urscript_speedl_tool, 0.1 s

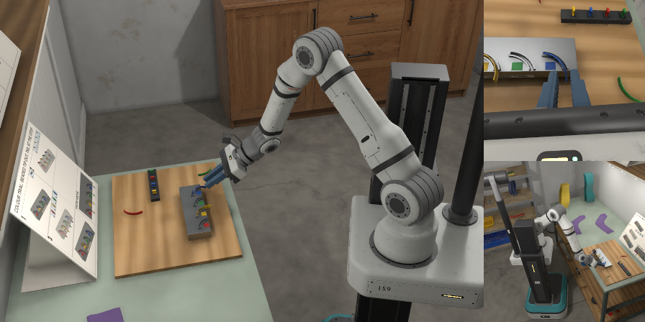R -137 1035 1373, -78 62 -7, -20 -15 97, 16. Base. Camera 1877, -2 57 82, 100 4 0

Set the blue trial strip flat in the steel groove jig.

speedl(in_tool([0.007, 0.006, 0.053, 0.02, 0.02, 0.03]), a=5)
rq_move(219)
set_base([0.000, 0.000, 0.00])
